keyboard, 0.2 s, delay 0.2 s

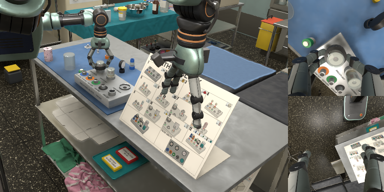R 110 372 604, 0 100 0, -34 0 94, 126, tips 0 -75 146, 12 74 147, -12 74 147. L -178 648 1380, -1 100 0, 100 1 4, 47, tips 0 32 145, 12 -33 147, -12 -31 147. Base. Camera 736, 3 51 86, 100 -6 0

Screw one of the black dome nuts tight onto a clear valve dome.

L> s1 e17 x15
